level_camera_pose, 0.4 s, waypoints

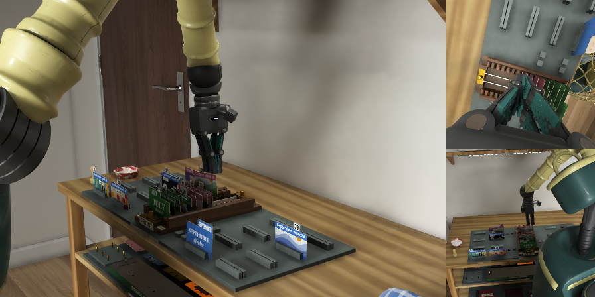R -34 399 1463, 6 99 -9, -83 0 -56, 0. Camera 541, 0 24 97, 100 2 0
R492600616506599491417500444000

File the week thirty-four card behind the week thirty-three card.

R492600616506599492417500444000
